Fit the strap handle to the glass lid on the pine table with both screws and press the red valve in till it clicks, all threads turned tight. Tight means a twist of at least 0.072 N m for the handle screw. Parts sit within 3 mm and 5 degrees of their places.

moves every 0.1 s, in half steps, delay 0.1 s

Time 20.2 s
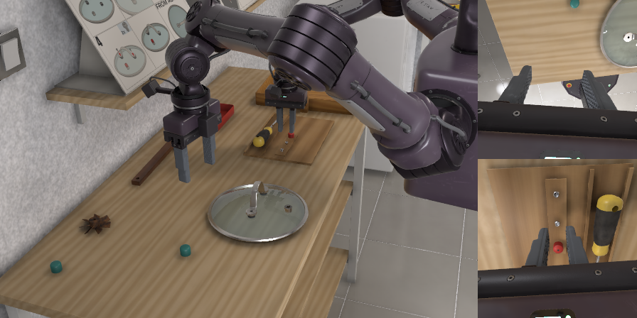C530 R526699625500600500405500531022e595601618 L475647486500600500556500583066e522568427

R500498497
R502498496
hold
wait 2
R501518499500500500497
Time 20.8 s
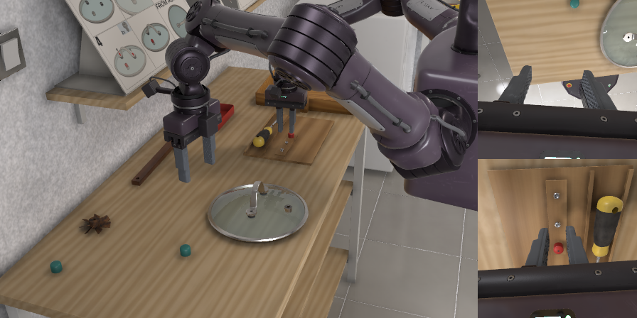C530 R526699625500600500405500531022e595601618 L475647486500600500556500583066e522568427

R500536497500500500497e490536504
R500538497e490538504
R503528500e492520500
R501520499
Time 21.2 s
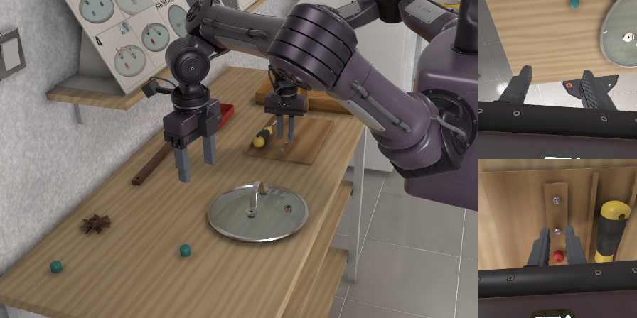C530 R526705625500600500405500531019e594606619 L475647486500600500556500583066e522568427

R503518497
hold
hold
R500498500500500500481
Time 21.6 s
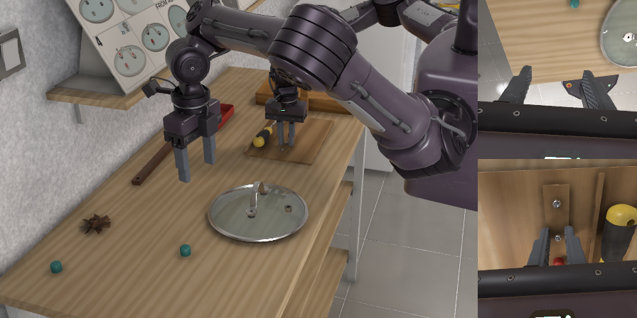C530 R526709625500600500405500531019e594608618 L475647486500600500556500583066e522568427

hold
hold
hold
hold
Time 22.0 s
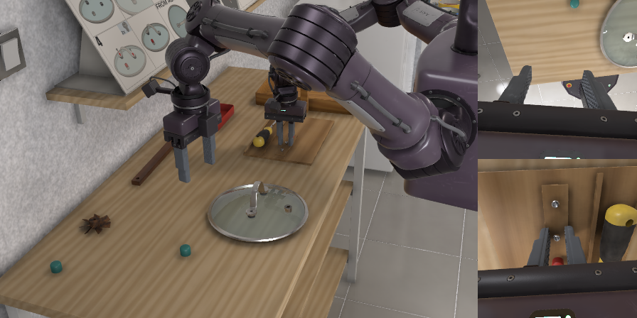C530 R526709625500600500405500531009e593608618 L475647486500600500556500583066e522568427

hold
hold
hold
R503478497
R503454497
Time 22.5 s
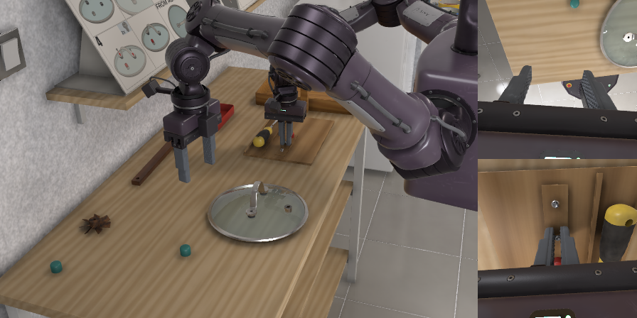C530 R526707625500600500405500531008e594607618 L475647486500600500556500583066e522568427

R501430499
R502414496
R496412474500500500500
R488422448e492462485
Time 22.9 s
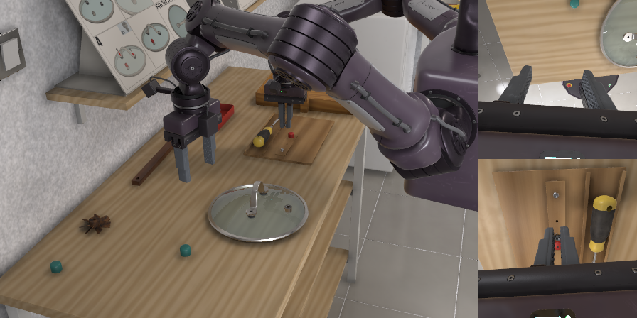C530 R525692624500600500405500531008e596602618 L475647486500600500556500583066e522568427

R481444426e478466479
R476468408e466468472
R475486401e459478470
R473494400e456490470
